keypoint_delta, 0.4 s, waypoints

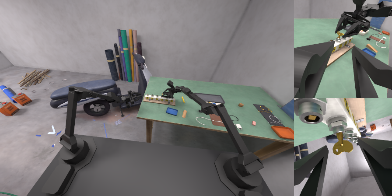R 157 620 753, -77 55 32, -38 0 -92, 44. L -58 567 674, 94 6 34, 34 0 -94, 26. Camera 1514, 0 66 75, 100 0 0

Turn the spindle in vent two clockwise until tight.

R500501500491500480507500518 L500500500500500500500500500
